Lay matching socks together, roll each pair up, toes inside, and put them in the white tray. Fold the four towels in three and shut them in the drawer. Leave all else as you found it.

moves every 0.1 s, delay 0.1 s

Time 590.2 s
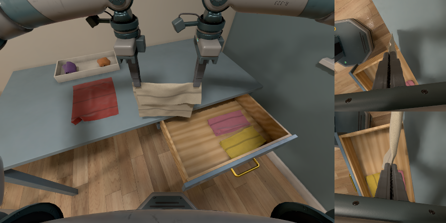C552 R529583346499600501499499600002e611519325 L475583346499600500499500600003e393528330 E500552

B481443542
B482448538
B485456532
B488466525
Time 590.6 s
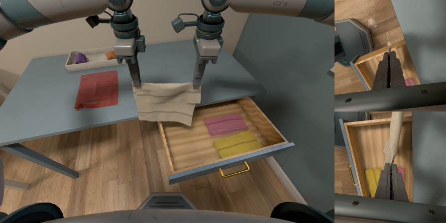C552 R529583346499600500499500600002e610519325 L475583346499600500499500600003e392528329 E500552

B492478516
B496490508
B498492505
B498483509
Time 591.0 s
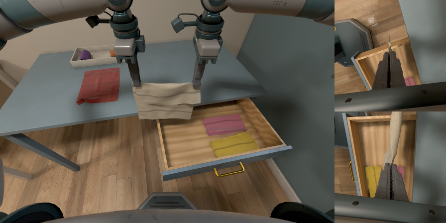C552 R529584347499600500499500600002e611519326 L474583346499600500499500600003e393528327 E500552

B496469517
B494456524
B493446529
B493439533
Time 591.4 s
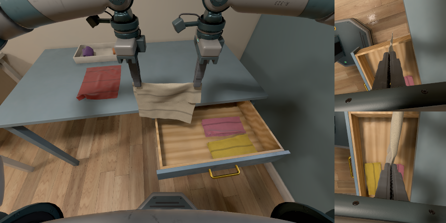C552 R530583346499600500499500600002e612519324 L476583346500600500499500600003e394527328 E500552

B493437535
B493439534
B494444531
B494451527
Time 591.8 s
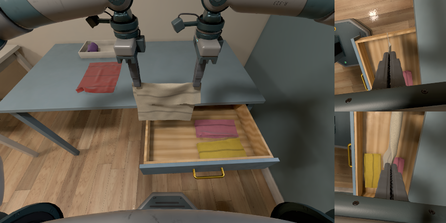C552 R529583346499600500499500600002e610519325 L475583346499600500499500600003e392528328 E500552

B495462521
B496475514
B499488507
hold
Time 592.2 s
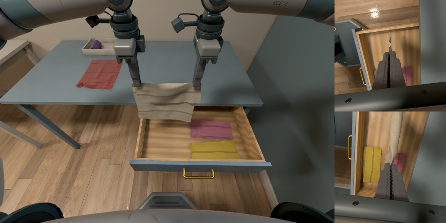C552 R529583346499600500499500600002e610519326 L474583346499600500499500600003e392528327 E500552

hold
hold
hold
R503499498500500500500 L503498498500500500500
